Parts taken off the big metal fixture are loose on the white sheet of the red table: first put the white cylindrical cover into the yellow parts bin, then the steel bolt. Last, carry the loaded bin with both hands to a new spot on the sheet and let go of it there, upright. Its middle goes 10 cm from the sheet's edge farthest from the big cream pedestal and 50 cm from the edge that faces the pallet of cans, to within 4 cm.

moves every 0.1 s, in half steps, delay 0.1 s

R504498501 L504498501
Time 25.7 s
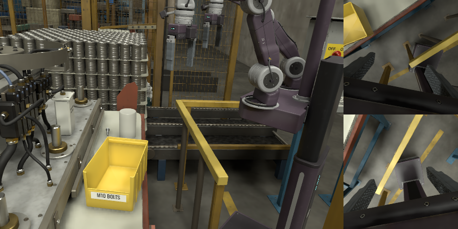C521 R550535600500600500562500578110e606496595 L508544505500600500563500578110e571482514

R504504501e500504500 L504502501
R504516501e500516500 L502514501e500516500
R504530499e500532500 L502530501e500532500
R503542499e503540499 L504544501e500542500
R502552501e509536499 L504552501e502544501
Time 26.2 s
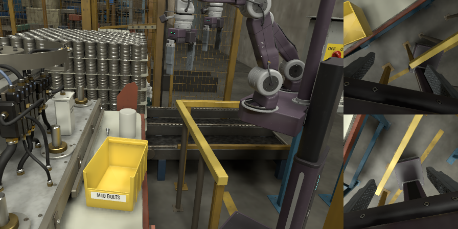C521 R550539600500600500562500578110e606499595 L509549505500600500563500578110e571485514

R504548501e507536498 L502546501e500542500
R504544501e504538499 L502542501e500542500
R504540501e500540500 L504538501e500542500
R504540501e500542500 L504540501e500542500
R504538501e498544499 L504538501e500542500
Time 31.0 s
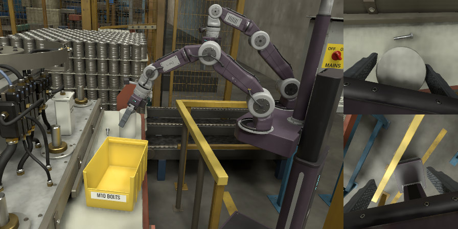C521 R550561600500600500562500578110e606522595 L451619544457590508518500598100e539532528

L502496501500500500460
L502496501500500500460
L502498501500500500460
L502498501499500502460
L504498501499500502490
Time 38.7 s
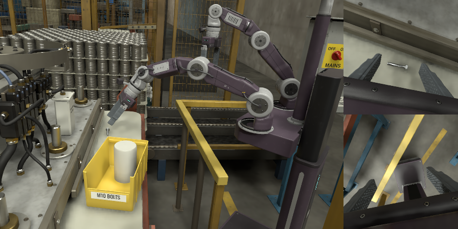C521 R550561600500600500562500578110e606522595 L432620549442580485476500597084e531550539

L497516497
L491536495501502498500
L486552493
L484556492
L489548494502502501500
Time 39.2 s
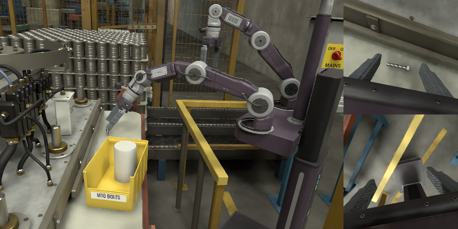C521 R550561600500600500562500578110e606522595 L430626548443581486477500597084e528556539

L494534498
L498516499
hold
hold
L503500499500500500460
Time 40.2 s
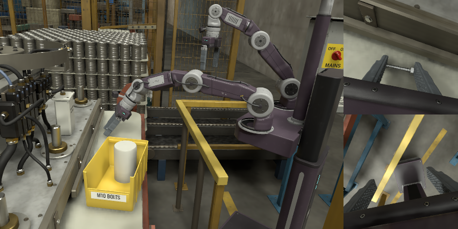C521 R550561600500600500562500578110e606522595 L428635547443581487478500597056e526564538

hold
hold
hold
hold
L508476501
L515452499
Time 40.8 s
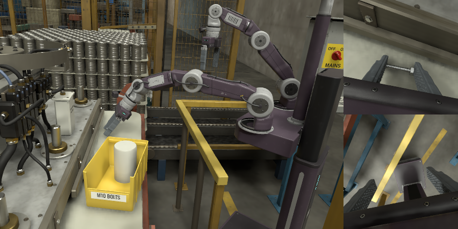C521 R550561600500600500562500578110e606522595 L428635547443581487478500597056e526563538

L523428483
L530422462499502497500
L534434433498502495500
L533450412496502494500
L531460403496502494500
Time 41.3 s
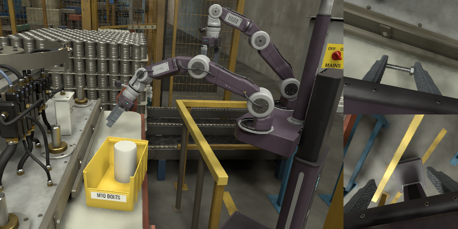C521 R550561600500600500562500578110e606522595 L433619540443581487479501598056e531545533

L532462401496502492500
L532462401496502492500
L532462401496504494500
L532462401496504494500
L532462401496502494500
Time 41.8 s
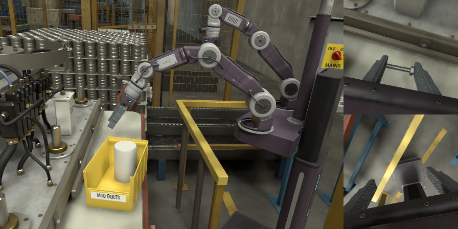C521 R550561600500600500562500578110e606522595 L441610514447584486482505598056e538532520

L531462403496502494500
L531462403496502494500
L531462403496502494500
L532462401494504494500
L532466401494504494500
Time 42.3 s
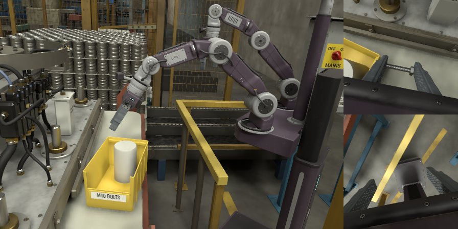C521 R550561600500600500562500578110e606522595 L449600488451586485486509599056e543526509

L532472401496502494500
L533478399496502494500
L533484397496502494500
L533492397496502494500
L533496397496504494500
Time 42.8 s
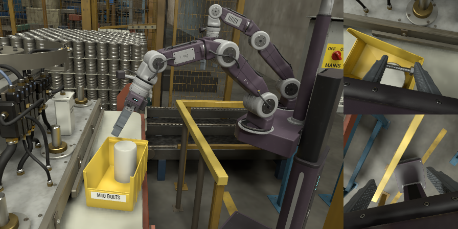C521 R550561600500600500562500578110e606522595 L457594461456588483490513599056e546527497

L531500398496504494500
L530502407496502494500
L525502426495500496500
L518500449496500499500
L511498474
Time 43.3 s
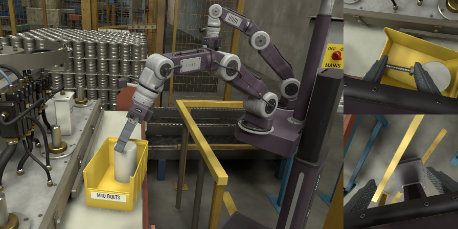C521 R550561600500600500562500578110e606522595 L464595436460590482493517598056e545536484

L505498491498500499500
hold
hold
hold
hold
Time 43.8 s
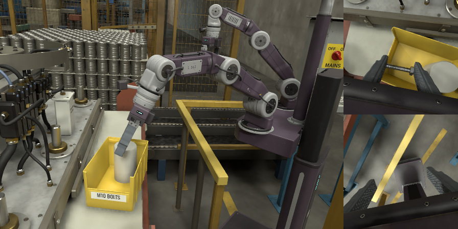C521 R550561600500600500562500578110e606522595 L465595432460590481494518598056e544538482

L503522503504500499500
L504552508508498496500
L505582510511498493500
L505598510513498492500
L503600510515496494500
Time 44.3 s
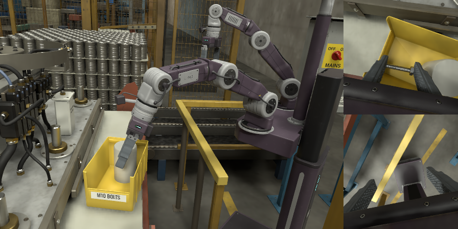C521 R550561600500600500562500578110e606522595 L465608434464592486493512599056e543542481

L501590509512496496500
L500568506508498496500
L499546504
L499524502503500499500
hold
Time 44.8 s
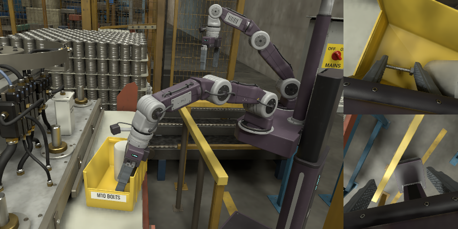C521 R550561600500600500562500578110e606522595 L465627435468594493492504600056e538555477

hold
hold
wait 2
L505496504
hold
hold
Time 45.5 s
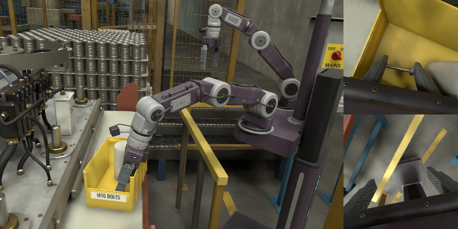C521 R550561600500600500562500578110e606522595 L464628435468595494492504600056e538557477

hold
L502498501500500500510
L502498501500500500509
hold
hold
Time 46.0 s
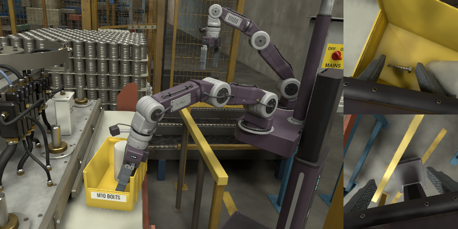C521 R550561600500600500562500578110e606522595 L464628435468595494492504600066e538557477

hold
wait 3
R487508483496490505500 L504474501499500502500
R470518464490478509495 L504446501497496503494
R453526446487468514500 L504420499496482505500
R439530430483462518491 L503408497496466507488
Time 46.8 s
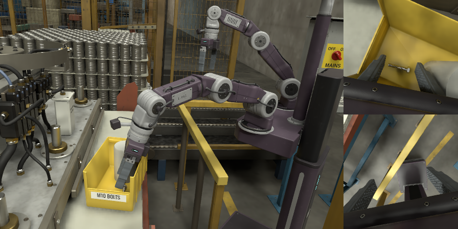C521 R545564595496600495554506584110e606522594 L464621435467594492489505599065e539553478

R434534420482458521500 L506414496495452509500
R434534416481456523497 L510430495494442511496
R434530414481458525500 L516450495494438511500
R438528411481460525497 L521466495494438511497
R441526408480462527500 L526478492492440512500
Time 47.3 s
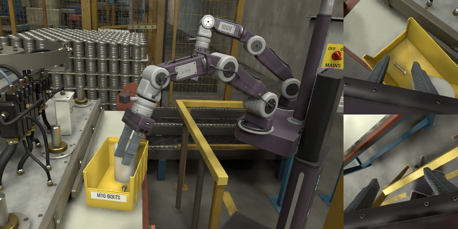C521 R528572573483596476516527595095e600527591 L467602433468590471443506582046e543537486

R442524404482462528496 L530486491492438512497
R446522405481464530500 L532492494494438513500
R447520403481466531497 L532494492494438513500
R449518402480468533500 L534496495492440510500
R450518400480472533497 L534494495492444510497
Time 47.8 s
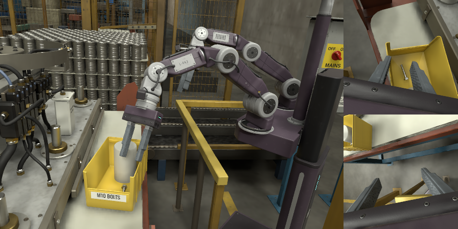C521 R513579548473585454477540588088e594535586 L474600431480584450408502539043e544531493

R452516401481474536500 L527496496495454509500
R454516401483476538497 L520498498496468505500
R455516402483480538500 L513498498497482503500
R457516409483484537500
R467512429488488530500
